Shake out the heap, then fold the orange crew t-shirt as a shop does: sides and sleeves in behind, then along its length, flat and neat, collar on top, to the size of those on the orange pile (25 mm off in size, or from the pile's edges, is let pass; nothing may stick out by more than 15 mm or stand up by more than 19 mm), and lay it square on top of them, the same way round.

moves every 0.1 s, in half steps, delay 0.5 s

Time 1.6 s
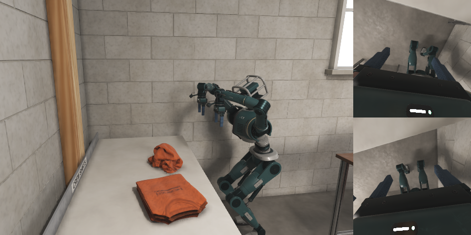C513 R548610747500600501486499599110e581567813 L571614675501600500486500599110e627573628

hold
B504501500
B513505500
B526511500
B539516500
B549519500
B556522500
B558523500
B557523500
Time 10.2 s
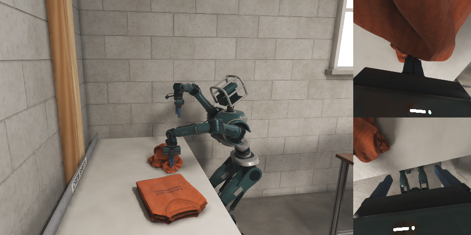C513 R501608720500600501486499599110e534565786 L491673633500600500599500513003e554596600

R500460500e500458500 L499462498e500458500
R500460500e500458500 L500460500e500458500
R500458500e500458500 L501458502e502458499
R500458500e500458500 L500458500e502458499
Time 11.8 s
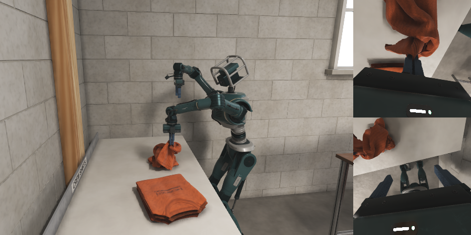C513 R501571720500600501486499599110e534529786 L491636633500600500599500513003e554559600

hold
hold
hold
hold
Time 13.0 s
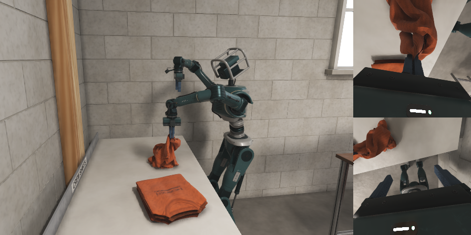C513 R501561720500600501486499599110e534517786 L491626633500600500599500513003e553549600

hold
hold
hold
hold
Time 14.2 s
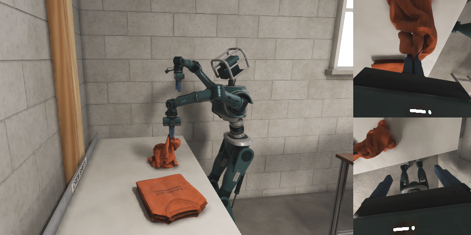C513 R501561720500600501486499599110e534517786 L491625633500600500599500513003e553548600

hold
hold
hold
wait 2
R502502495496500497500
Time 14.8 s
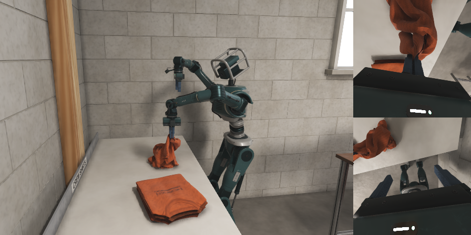C513 R501561720500600501486499599110e534517786 L491625633500600500599500513003e553548600

R506504486490502494500
R511508474484504490500
R518508464475504486500
R522506455468506481500
R526500446461510473500
R532492439456514466500
R533478436450520460500
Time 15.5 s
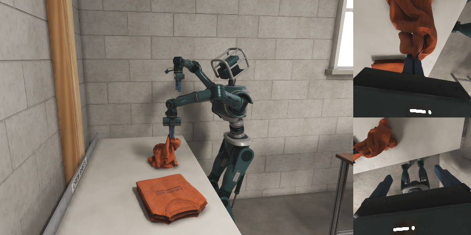C513 R501561718502600497486503599110e533518787 L491625633500600500599500513003e553548600

R530462435445524454500
R524444441442528444500
R514426448440532436500
R496408462440538427500
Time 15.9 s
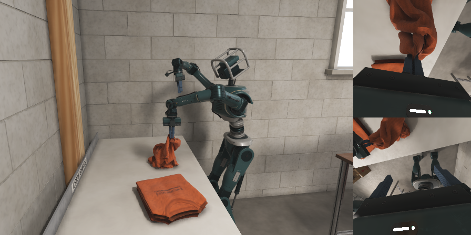C513 R506562709515596475493526596110e529523790 L491625633500600500599500513003e553548600

R472394481442540417500
R445390503443542410500
R417394527445544402500
R390406554448544394500
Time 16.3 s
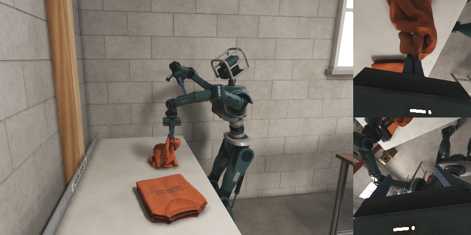C513 R512555695536570438523558578110e524533796 L491625633500600500599500513003e553548600

R367428579450542389500
R351460599452540385500
R342498617452538381500
R344536629456536379500
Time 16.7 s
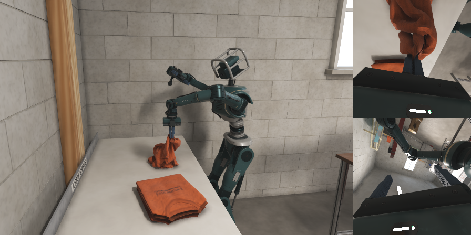C513 R507534690537514408576553538110e520547805 L491625633500600500599500513003e553548600

R356572632459532380500
R375602629460530381500 L500500500
R397630620462526382500e538554535
R426646605467522387500e534546527
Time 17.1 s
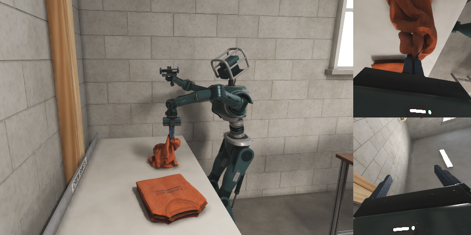C513 R481518705495464407599485501110e523562816 L491625633500600500599500513003e553548600

R458650584472516393500e529534521
R485646564475512398500e523530515
R510632542478506408500e519524511
R529618526481498415500e515522508
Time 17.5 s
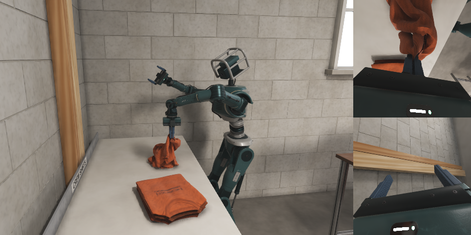C513 R451532732441468426550413497110e530576826 L491625633500600500599500513003e553548600

R545602513482492421500e512520505
R557582502481486429500e507520501
R563564497482484435500e507518501
R567548495484482443500e504514500
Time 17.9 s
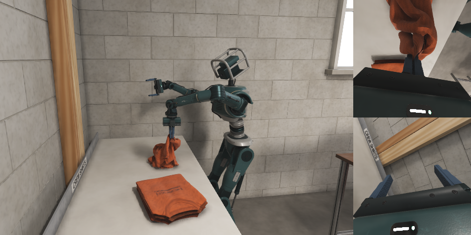C513 R441563751422511438473405517110e537584831 L490625633500600500599500513003e553549600

R567536495485480449500e504514500
R565522496486478455500e504512500
R561512496486480464500e501512497
R555504497487482471500
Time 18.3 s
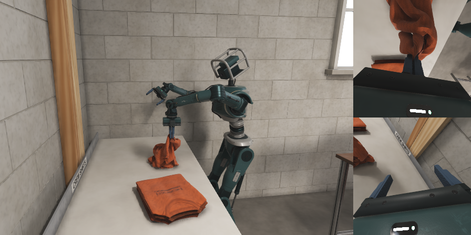C513 R450585754442543431425439525110e540588832 L490625633500600500599500513003e553549600

R547502499489482474500
R537498501492486480500
R527498500493488486500
R519496502495492491500
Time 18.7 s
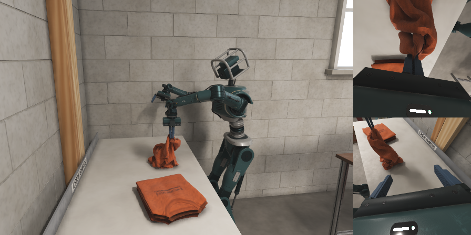C513 R464593754471552420405475518110e541591832 L491626633500600500599500513003e553549600

R512498501497496495500
hold
hold
hold
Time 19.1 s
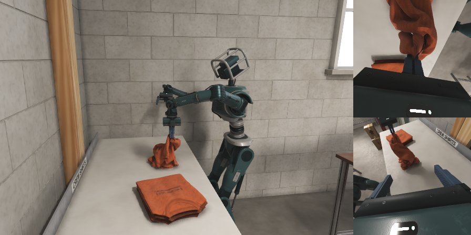C513 R474593753491549413400495507110e542593833 L490625633500600500599500513003e553549600

L497462515512494505500
L495424530522488509500
L493404535527486509500
L495406534528486506500
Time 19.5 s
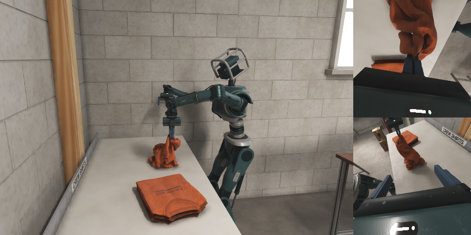C513 R477593754497547412400500504110e543593833 L491625633500600500599500513003e553549600

L493406535528486506500
L493406535529486508500
L493406535529486508500
L492406533529486508500
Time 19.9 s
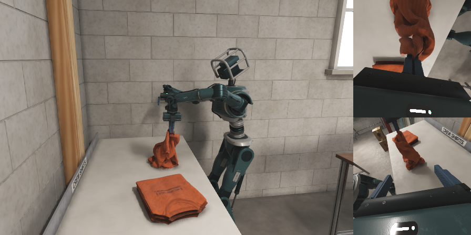C513 R477593754497547412400500504110e543593833 L490615637496599510598502519003e556547598

L493406535529486508500
L492404533527486509500
L491402531526486511500
L493400530526488516500
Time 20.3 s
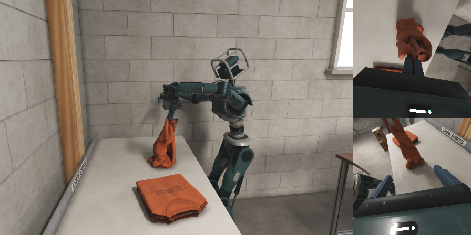C513 R477593754497547412400500504110e543593833 L488595645489595529595502530003e561543597

L492398529525488519500
L493398526524486517500e513492498
L493398526524486517500
L491396527525486519500
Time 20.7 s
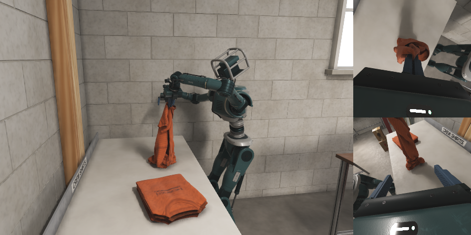C513 R477593754497547412400500504110e543593833 L486575652479587546592501540003e565540596

L491396527525486519500
L493396526525486519500
L493398526524486517500
L493396526524486517500
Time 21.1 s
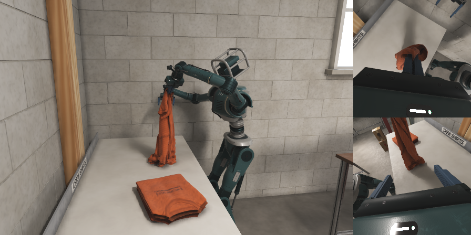C513 R477593754497547412400500504110e543593833 L485554658465574557587504549003e568537596

L493398526525488519500
L494396523525488519500
L494394523525486519500
L494396523525486519500
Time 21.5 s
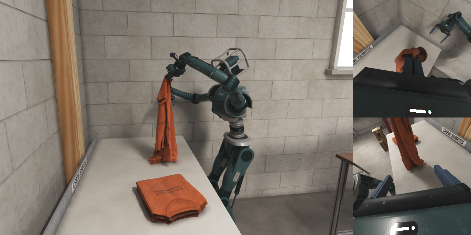C513 R477593754497547412400500504110e543593833 L483532663449557565581505559003e570534597

L494396523525486519500
L495402521524486517500
L497438513514492511500
L500478504
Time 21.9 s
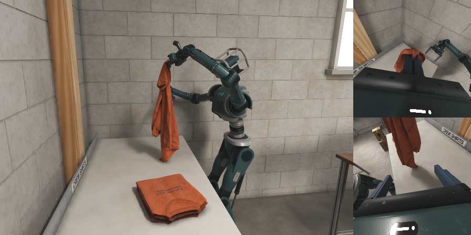C513 R477593754497547412400500504110e543593833 L481509668437538568574503567003e571529601

L499498498503500501500
hold
hold
hold
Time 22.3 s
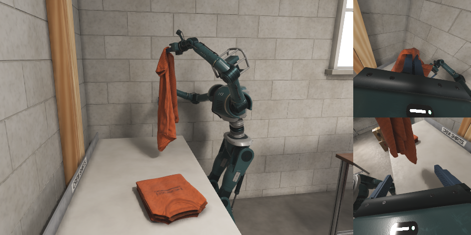C513 R477593754497547412400500504110e543593833 L480489673427519566567500574003e572523606

hold
hold
hold
hold
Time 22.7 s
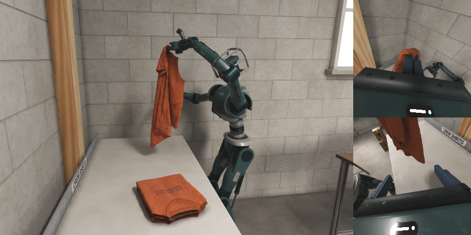C513 R477593754497547412400500504110e543593833 L480488673427517566567499574003e572522606

hold
hold
hold
hold
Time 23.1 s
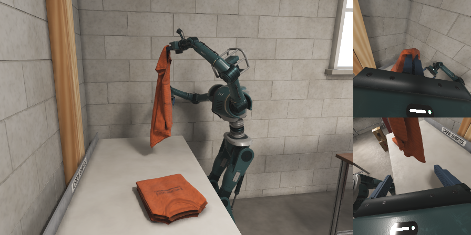C513 R477593754497547412400500504110e543593833 L480488673427517566567499574003e572522606

hold
hold
hold
hold
